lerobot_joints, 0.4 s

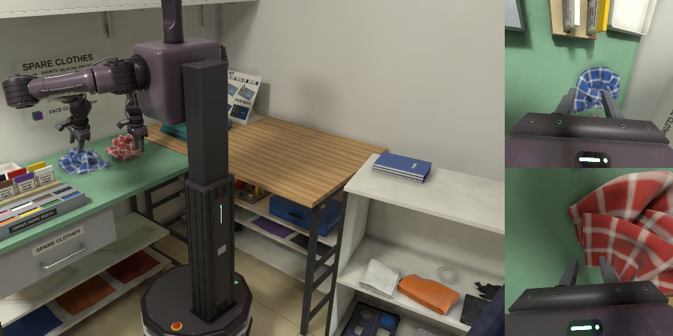R joints 75 21 -107 74 -64 -8 55, 503 -103 831, 1 0 -100, 100 -3 1, 40. L joints 81 65 -102 124 -56 -37 48, 463 231 961, 47 0 -88, 88 0 47, 50. Torso joints 819. Base. Camera -1167 997 1661, 58 -69 -43, -76 -65 2
{"right_j1.pos": 75.2, "right_j2.pos": 20.6, "right_j3.pos": -107.5, "right_j4.pos": 73.5, "right_j5.pos": -64.0, "right_j6.pos": -8.0, "right_j7.pos": 55.0, "right_grip.pos": 36, "left_j1.pos": 80.8, "left_j2.pos": 65.5, "left_j3.pos": -102.0, "left_j4.pos": 123.6, "left_j5.pos": -55.9, "left_j6.pos": -37.0, "left_j7.pos": 48.3, "left_grip.pos": 45, "t1.pos": 819.2, "forward.pos": 0.0, "left.pos": 0.0, "turn_left.pos": 0.0}

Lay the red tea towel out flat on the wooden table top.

{"right_j1.pos": 73.3, "right_j2.pos": 19.5, "right_j3.pos": -107.7, "right_j4.pos": 70.5, "right_j5.pos": -62.6, "right_j6.pos": -8.3, "right_j7.pos": 55.1, "right_grip.pos": 39, "left_j1.pos": 80.8, "left_j2.pos": 65.5, "left_j3.pos": -102.0, "left_j4.pos": 123.7, "left_j5.pos": -55.9, "left_j6.pos": -37.0, "left_j7.pos": 48.3, "left_grip.pos": 45, "t1.pos": 819.2, "forward.pos": 0.1, "left.pos": 0.0, "turn_left.pos": 0.0}
